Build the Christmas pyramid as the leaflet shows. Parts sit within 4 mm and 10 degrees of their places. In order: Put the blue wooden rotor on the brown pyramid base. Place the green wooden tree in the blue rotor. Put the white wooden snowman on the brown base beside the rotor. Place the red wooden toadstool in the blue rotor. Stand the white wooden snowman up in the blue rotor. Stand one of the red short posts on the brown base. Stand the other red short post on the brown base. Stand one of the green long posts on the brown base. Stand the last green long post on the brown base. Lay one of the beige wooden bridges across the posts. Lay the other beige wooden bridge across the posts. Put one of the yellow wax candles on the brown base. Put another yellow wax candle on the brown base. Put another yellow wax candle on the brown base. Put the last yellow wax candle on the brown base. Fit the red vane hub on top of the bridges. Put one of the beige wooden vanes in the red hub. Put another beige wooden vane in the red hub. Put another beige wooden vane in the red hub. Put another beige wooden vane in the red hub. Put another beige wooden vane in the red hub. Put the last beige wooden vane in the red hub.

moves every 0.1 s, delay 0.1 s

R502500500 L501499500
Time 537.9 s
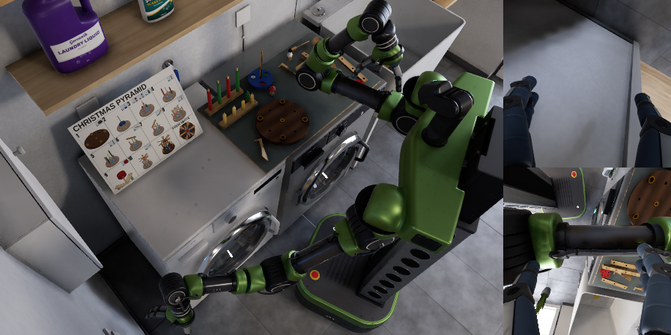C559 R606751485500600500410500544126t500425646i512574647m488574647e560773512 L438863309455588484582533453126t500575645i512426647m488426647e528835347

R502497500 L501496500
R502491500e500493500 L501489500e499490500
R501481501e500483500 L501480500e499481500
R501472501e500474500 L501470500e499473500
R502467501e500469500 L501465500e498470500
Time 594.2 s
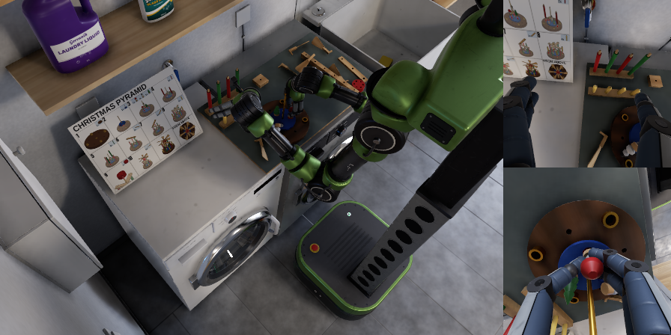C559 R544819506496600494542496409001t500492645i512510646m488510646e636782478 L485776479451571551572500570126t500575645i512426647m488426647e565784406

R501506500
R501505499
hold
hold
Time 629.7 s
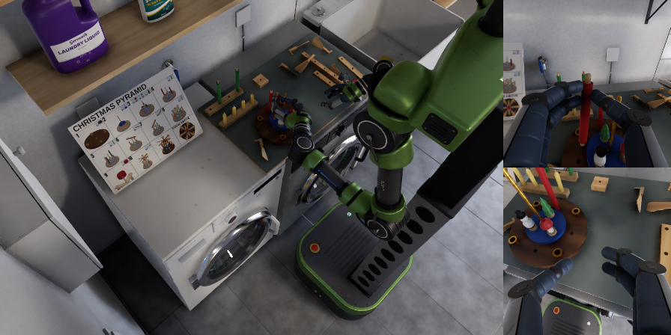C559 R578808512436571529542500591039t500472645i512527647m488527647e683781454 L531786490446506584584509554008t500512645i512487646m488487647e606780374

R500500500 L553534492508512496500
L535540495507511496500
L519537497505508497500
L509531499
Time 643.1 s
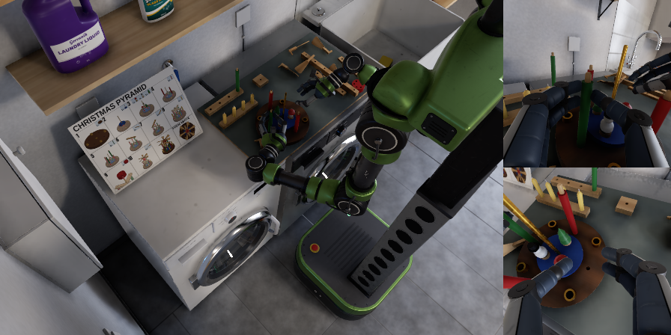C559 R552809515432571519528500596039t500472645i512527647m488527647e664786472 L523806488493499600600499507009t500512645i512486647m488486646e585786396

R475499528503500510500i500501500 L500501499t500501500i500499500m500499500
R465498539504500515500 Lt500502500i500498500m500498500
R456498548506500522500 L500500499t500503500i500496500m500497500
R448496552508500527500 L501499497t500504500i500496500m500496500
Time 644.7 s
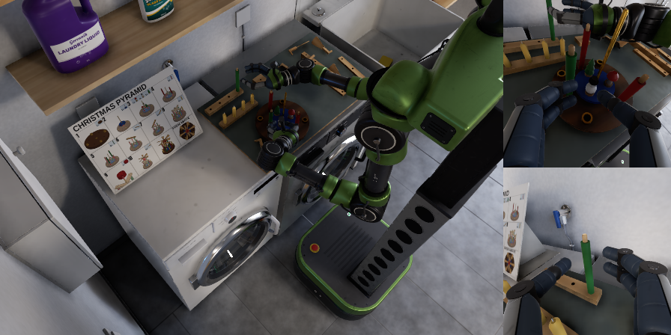C559 R498806540404510527527500596042t500470645i512529647m488529647e627776496 L532808479488554583598490520026t500522645i512479647m488479646e598784389

R501499499 L525498482485472503500
L522498481491478503500
L514498486496486502500
L508499492
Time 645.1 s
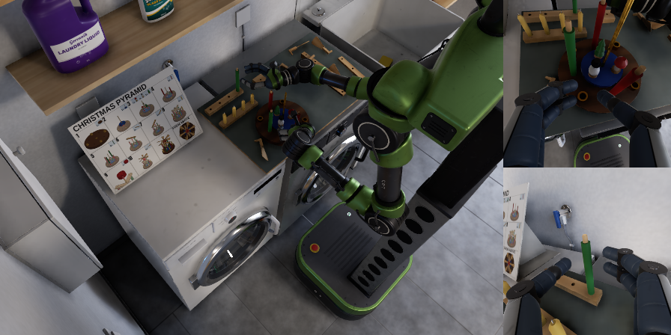C559 R498806540404510527527500596042t500470645i512529647m488529647e626776497 L540809474465571562587500549026t500522645i512479647m488479646e609779373

hold
hold
hold
hold
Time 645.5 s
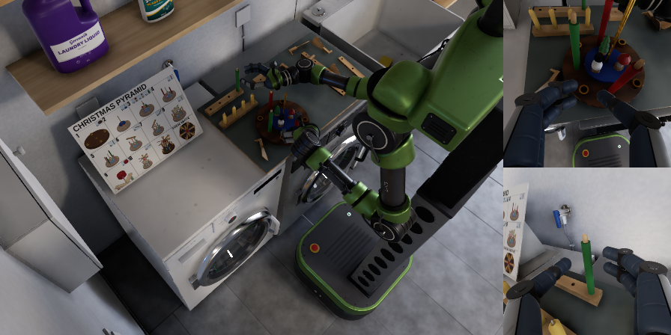C559 R498806540404510527527500596042t500470645i512529647m488529647e626776497 L541809473463571560585500553026t500522645i512479647m488479646e610778372

R498499500t500504500i500495500m500495500 L501499499
R494500502t500505500i500494500
R488501505t500505500m500495500
R485502506t500505500i500494500m500495500
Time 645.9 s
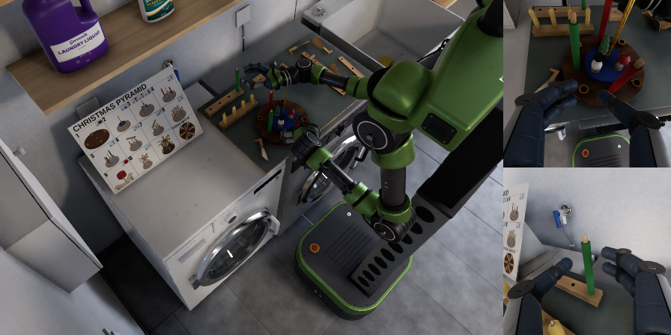C559 R497806540404510527527500596036t500473645i512526647m488526647e625775497 L541809473463571560585500553026t500522645i512479647m488479646e610778372

R485501505t500505500i500494500m500495500
R487501504t500505500i500494500m500495500
R491499502t500505500i500494500m500495500
R495499501t500505500i500494500m500495500
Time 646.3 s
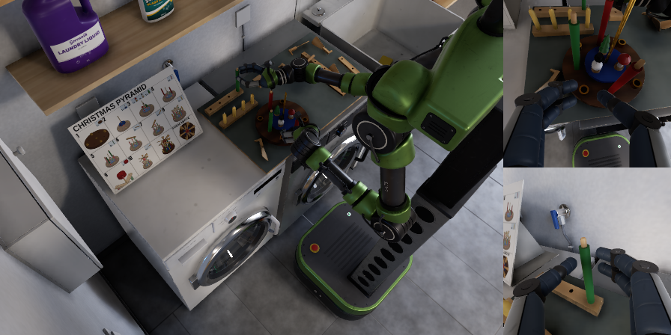C559 R492807542404510527527500596023t500479645i512518647m488520647e619771501 L541809473463571560585500553026t500522645i512479647m488479646e610778372

Rt500505500i500494500m500495500
Rt500505500i500494500m500495500
Rt500505500i500494500m500495500
Rt500500499i500499499m500495500
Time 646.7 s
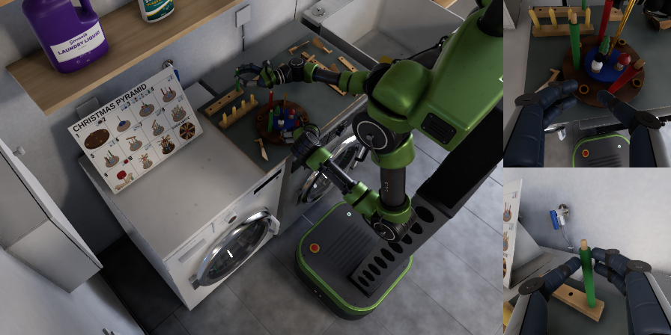C559 R491807542404510527527500596013t500484646i512513647m488515647e618770501 L541809473463571560585500553026t500522645i512479647m488479646e610778372

Rt500499500m500494500
Rt500502499i500496498m500499499
Rt500509497i500492498m500496498
Rt500515494i500489496m500493496
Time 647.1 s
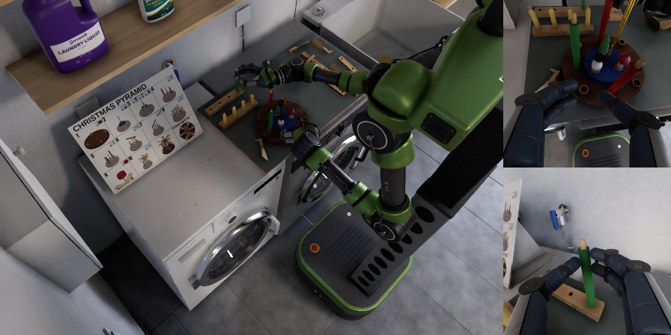C559 R491807542404510527527500596012t500483646i512512647m488511647e618770501 L541809473463571560585500553026t500522645i512479647m488479646e610778372

Rt500517493i500487495m500489495
Ri500486495
Ri500486494
Rt500514494
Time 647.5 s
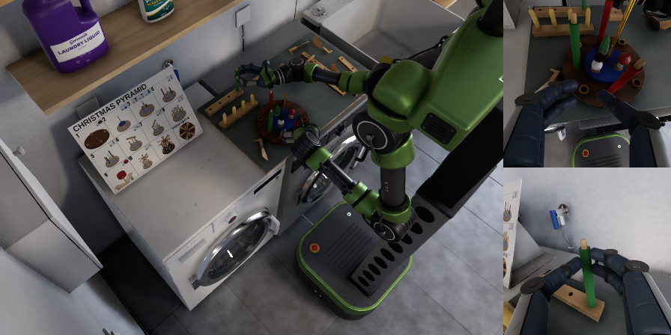C559 R491807542404510527527500596008t500486645i512511647m488511646e618770501 L541809473463571560585500553026t500522645i512479647m488479646e610778372

hold
hold
R501491500
R502482499
R507477498
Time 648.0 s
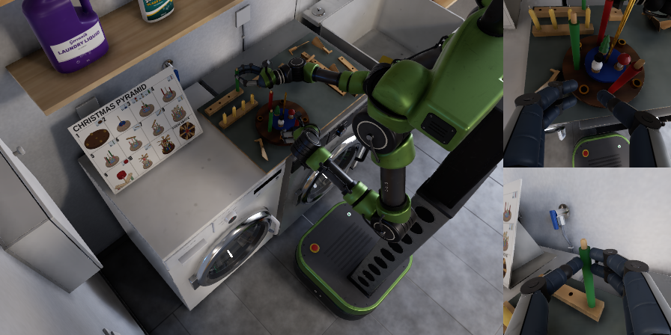C559 R491807542404511527527501596008t500486645i512511647m488511646e618771501 L541809473463571560585500553026t500522645i512479647m488479646e610778372

R515478496
R529480492
R544482487i500495498m500496499
R557482482t500494504i500503503m500504503
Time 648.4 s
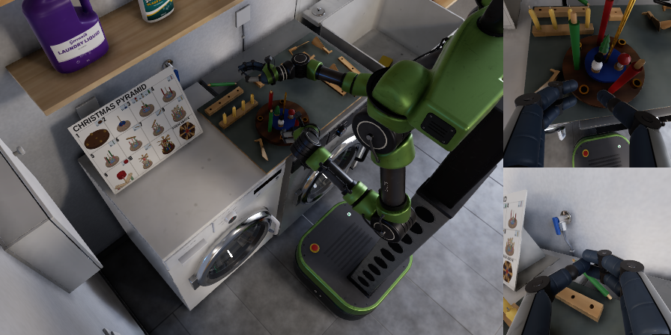C559 R494800541404511527527500596000t500495641i512503643m488504643e624774498 L541809473463571560585500553026t500522645i512479647m488479646e610778372

R548486483t500496504i500501503m500502503
R531491488500500501500t500497504m500501503
Rt500501502m500498501
Rt500503501
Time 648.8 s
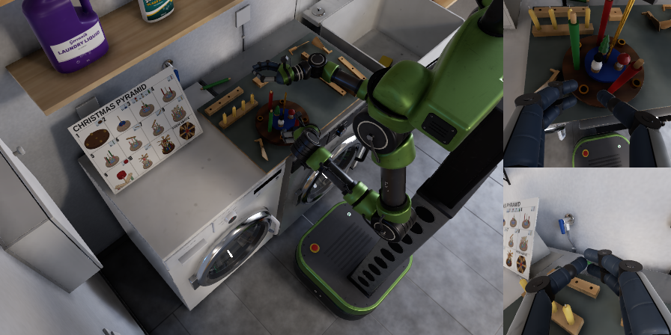C559 R509796537404511527527500596000t500491645i512504646m488506646e638781490 L541808473463571560585500553026t500522645i512479647m488479646e610778372

Rt500505498i500496499m500496499
Rt500510495i500492497m500492497
Rt500513493i500490495m500490495
Rt500509496i500493497m500493497
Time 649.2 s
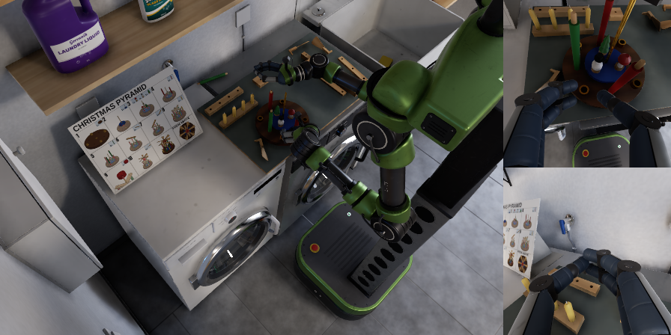C559 R510796536404510527527501596000t500495644i512502646m488503646e639782489 L541809473463571560585500553026t500522645i512479647m488479646e610778372

Rt500502499i500498499m500498499
Rt500501500i500499500m500499500
Rt500501500i500499500m500499500
Rm500499500
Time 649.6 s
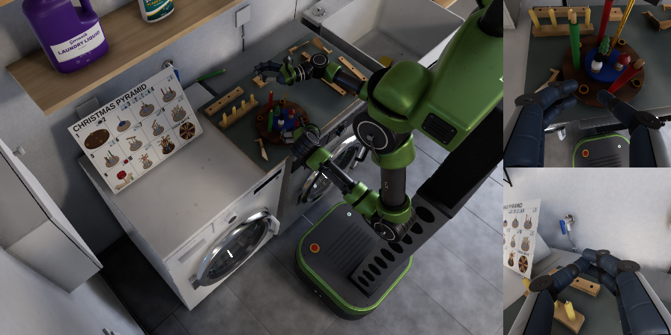C559 R510796536404510527527501596000t500495645i512502646m488503646e639782489 L541809473463571560585500553026t500522645i512479647m488479646e610778372

Rt500501499i500499499
hold
hold
Rt500502499
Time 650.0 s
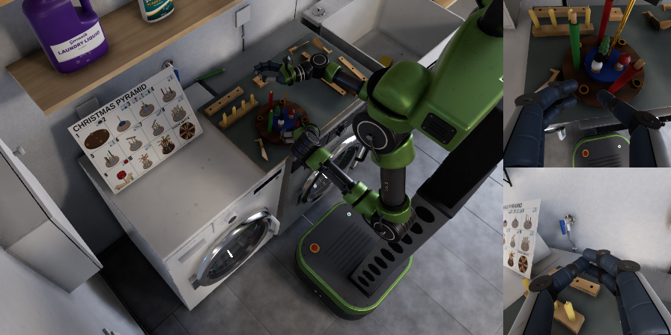C559 R510796536404510527527501596000t500494645i512503646m488503646e639782489 L541809473463571560585500553026t500522645i512479647m488479646e610778372

hold
hold
hold
R500500501505497498500t500499500i500502500m500502500
R499501502510493496500t500486502i500515502m500515502
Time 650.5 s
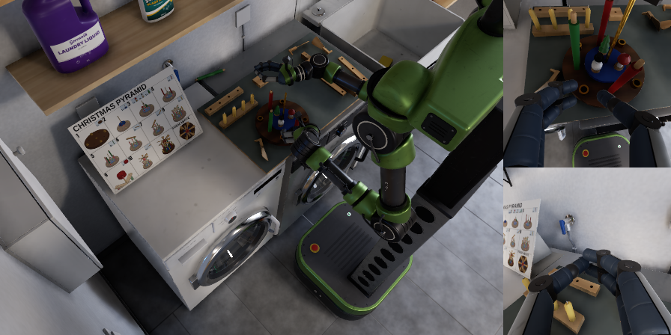C559 R510796536404510527527501596000t500494644i512503646m488503646e639782490 L541809473463571560585500553026t500522645i512479647m488479646e610778372

R498501503518487493500t500476501i500527501m500526501
R497502504524483490500t500470500i500530500m500530500
R497502504529480488500t500477499i500524499m500524499
R496502505531479487500
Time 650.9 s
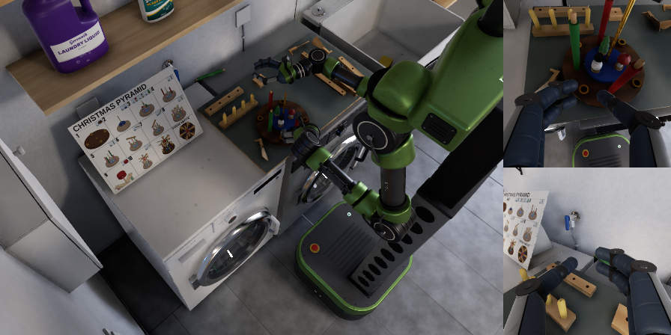C559 R509796537403512519517485597033t500474646i512524647m488524648e636780493 L541809473463571560585500553026t500522645i512479647m488479646e610778372

R497501504532478486500t500495500
R497501504532477486500
R497500504533477486500
R497501504532477486500
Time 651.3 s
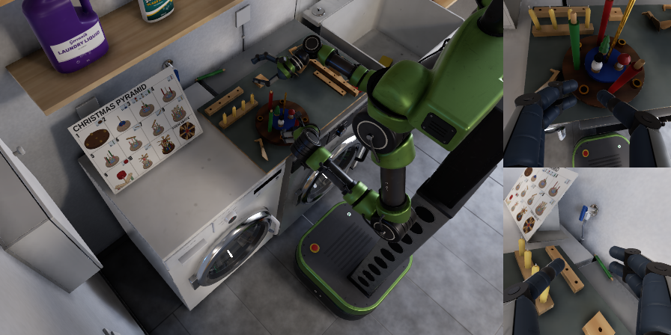C559 R507797538403523500488449585060t500461645i512538646m488538647e627775501 L541809473463571560585500553026t500522645i512479647m488479646e610778372

R496501504532478486500
R496500503532478486500
R496500503533478487500
R496500503533477487500
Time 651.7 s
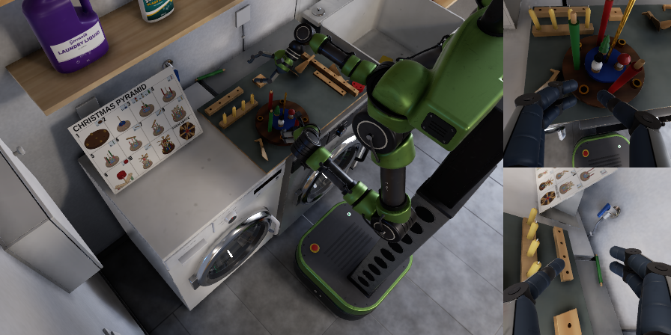C559 R506798539408538488462427558060t500461645i512538646m488538647e619770505 L541809473463571560585500553026t500522645i512479647m488479646e610778372

R496500503533478487500
R496499502533478486500
R496500502532478486500
R496499502533478486500
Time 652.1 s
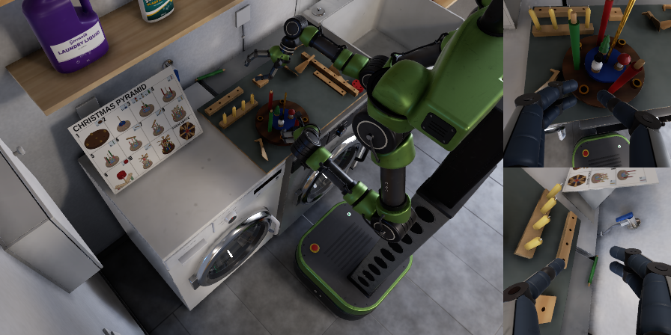C559 R505799540416552483445420524060t500461645i512538646m488538647e614766506 L541809473463571560585500553026t500522645i512479647m488479646e610778372

R496500502533478486500
R496500501533478487500
R496500501533478487500
R496500501532478487500
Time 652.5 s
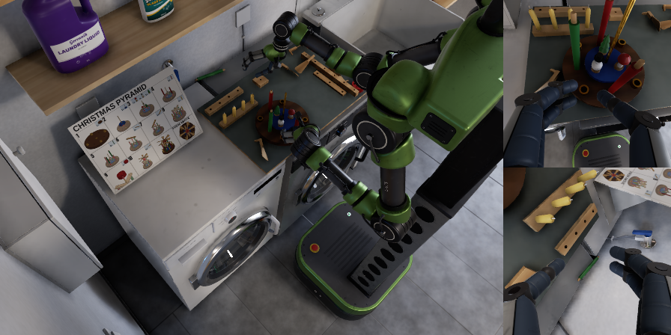C559 R504800540429569486434427482060t500461645i512538646m488538647e607762504 L541809473463571560585500553026t500522645i512479647m488479646e610778372

R496500501533478486500
R495500501533478487500
R496501501533478487500
R496502501533478487500
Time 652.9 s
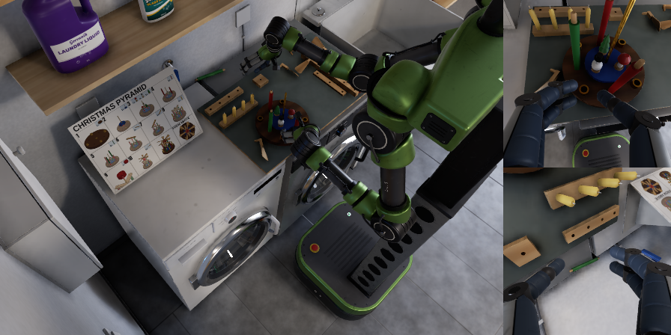C559 R502800541441581496434449445060t500461645i512538646m488538647e602760500 L541809473463571560585500553026t500522645i512479647m488479646e610778372

R496502501532478487500
R496502501531479488500
R496502501526482490500
R497501500520486492500
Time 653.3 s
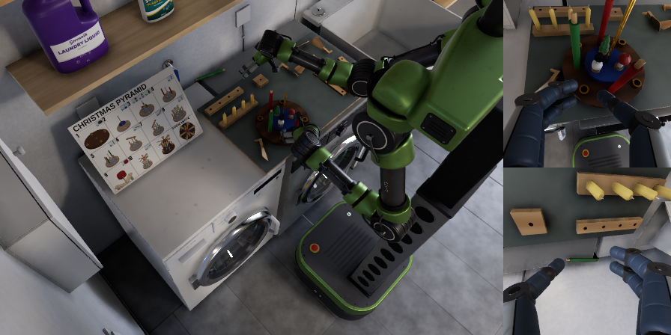C559 R501802542452587514448485416060t500461645i512538646m488538647e600760493 L541809473463571560585500553026t500522645i512479647m488479646e610778372

R498500500513492495500
hold
hold
hold
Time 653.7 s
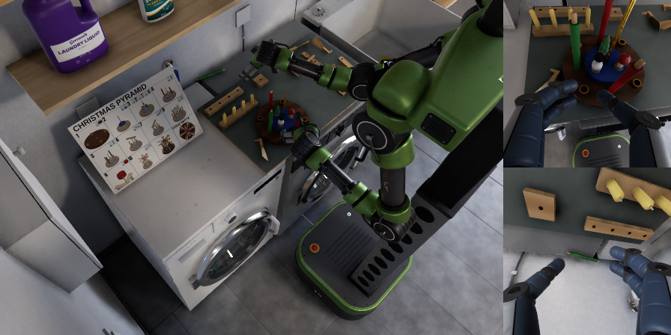C559 R500802542455587522455499410060t500461645i512538646m488538647e600761491 L541809473463571560585500553026t500522645i512479647m488479646e610778372

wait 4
R502499501
hold
hold
R502499501
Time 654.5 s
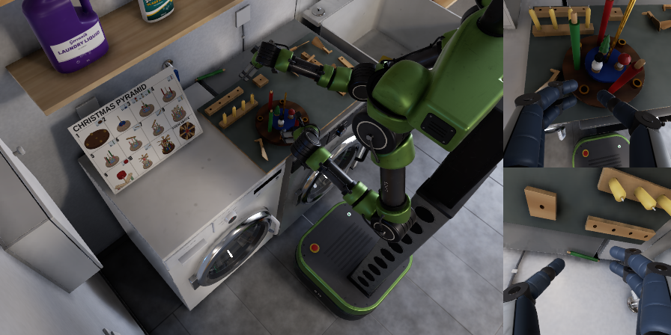C559 R500802543455587522456500410060t500461645i512538646m488538647e600761491 L541809473463571560585500553026t500522645i512479647m488479646e610778372

R503499501 B500500501
R505499503 B500501502
R507499504 B501502504
R509499506500501500500 B501503505
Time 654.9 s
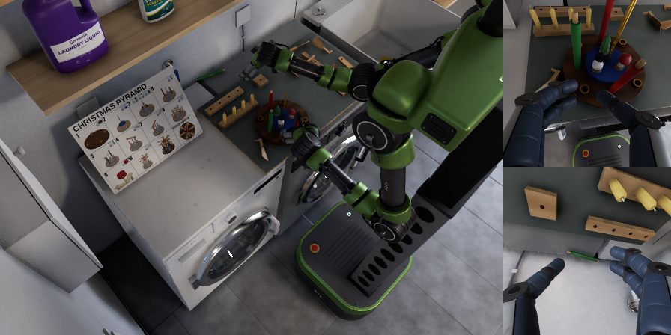C559 R500802543455587522456500410060t500461645i512538646m488538647e600761491 L540809472462571560585500553026t500522645i512479647m488479646e610778371

R511499507500502500500 B501503506
R513500510 B501503507
R516499511500502500500 B502504509
R518499513500503500500 B502505510
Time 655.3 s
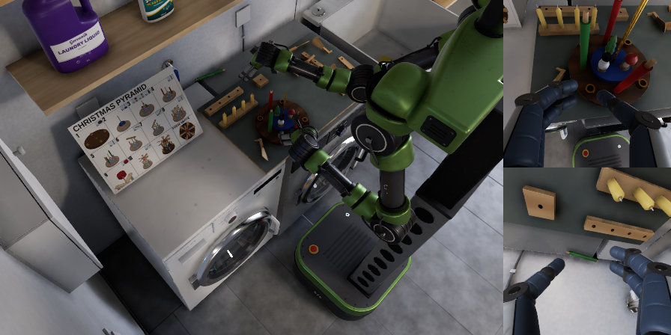C559 R500802542455587522456500410060t500461645i512538646m488538647e600763490 L538809469461571559584500555026t500522645i512479647m488479646e610778370

R519499515500503500500 B502505511
R521500516500503500500 B502505511
R524500518500503500500 B503506513
R526499520500504500500 B503507514
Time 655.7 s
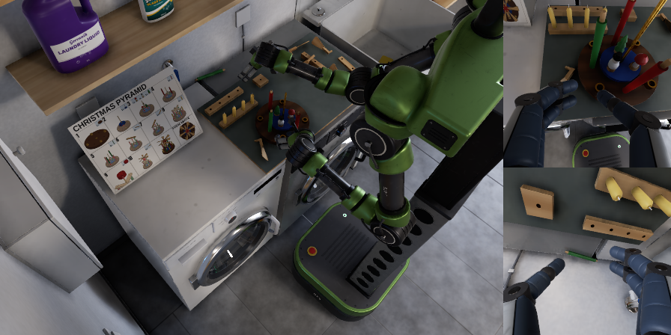C559 R499802542455587522457500410060t500461645i512538646m488538647e599765490 L534809466459571558582500557026t500522645i512479647m488479646e609778369

R528499521500504500500 B503507515
R529499523500505500500 B503507516
R531499524500505500500 B503508517
R533499526500505500500 B503508518
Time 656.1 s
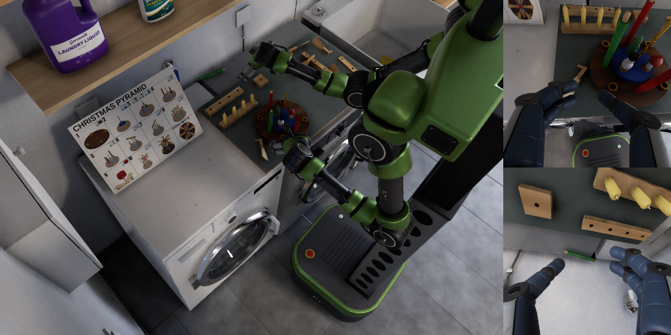C559 R498802541455587522457500410060t500461645i512538646m488538647e597769489 L529809459457571556579500561026t500522645i512479647m488479646e608778366

R535499526500505500500 B504509519
R537499528500505500500 B504509520
R538499529500506500500 B504510521
R539500530500506500500 B504510521
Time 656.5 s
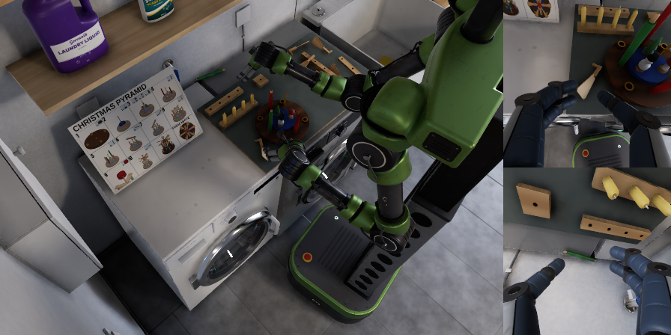C559 R498802541455587521457500410060t500461645i512538646m488538647e596771487 L524809452454571553576500565026t500522645i512479647m488479646e608778364

R540499531501506500500 B504510522
R541500532501506500500 B504510522
R543499533501506500500 B504511523
R544499534500506500500 B505511524
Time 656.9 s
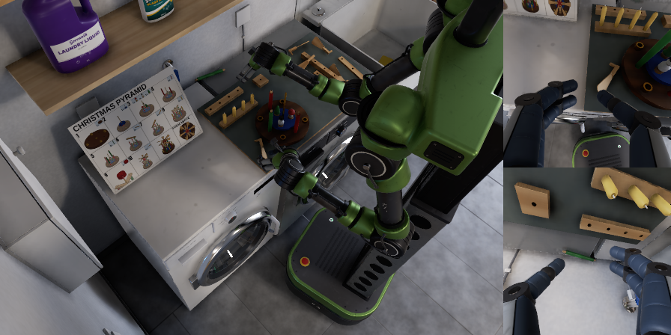C559 R498802540455587521457500410060t500461645i512538646m488538647e595775485 L518809443451571550571500570026t500522645i512479647m488479646e607778360

R545500535500507500500 B505512525
R545499536500507500500 B505512525
R546500536500507500500 B504512525
R547499536500507500500 B505511525
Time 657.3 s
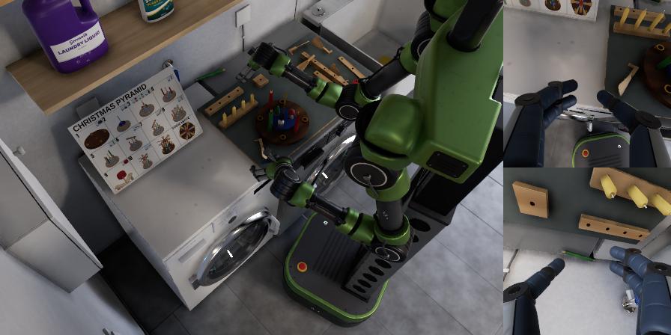C559 R497802540454586521457500410060t500461645i512538646m488538647e592778483 L512809433447571547566500575026t500522645i512479647m488479646e607778356

R549499537500507500500 B505512526
R549499538500507500500 B505512526
R548500538501507500500 B504512526
R548499537501508500500 B505512526
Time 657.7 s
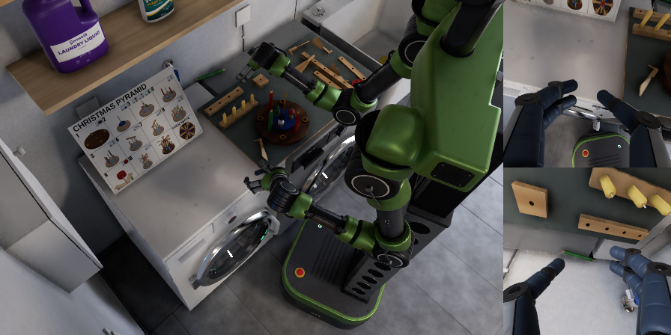C559 R497802540454586521458499409060t500461645i512538646m488538647e590781478 L506809420443571542560500580026t500522645i512479647m488479646e607778351

R549499537501508500500 B505513526
R549499537500508500500 B505512526
R548499537500507499500 B505512526
R548499538500507499500 B505512526
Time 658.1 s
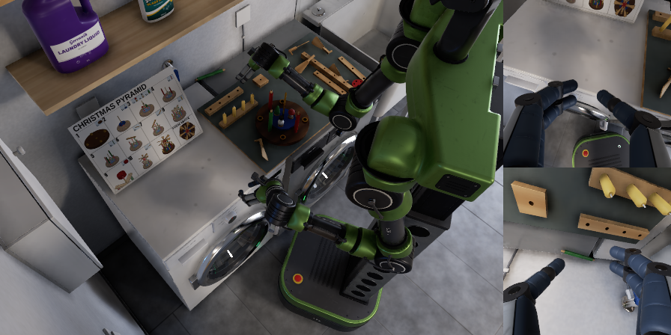C559 R497802540454586521457500410060t500461645i512538646m488538647e587782474 L501809408440571538553500585026t500522645i512479647m488479646e607778347

R548500538500507500500 B505512526
R547499537500507500500 B505512525
R547500536500507500500 B505512525
R547499536501507500500 B504512525
